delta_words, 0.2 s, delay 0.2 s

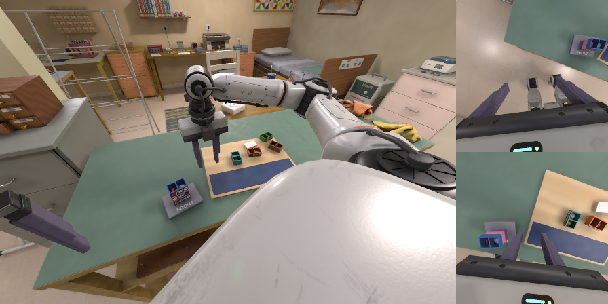R -68 381 361, 0 100 0, 91 0 40, 48. L -280 270 24, 0 100 0, 66 0 75, 128. Base. Head -48 43. Camera 495, 0 68 73, 100 0 0

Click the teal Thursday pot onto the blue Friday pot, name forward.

R right 79 down 39 away 77 cw 8 L right 0 tipaway 0 B500500500 E500500
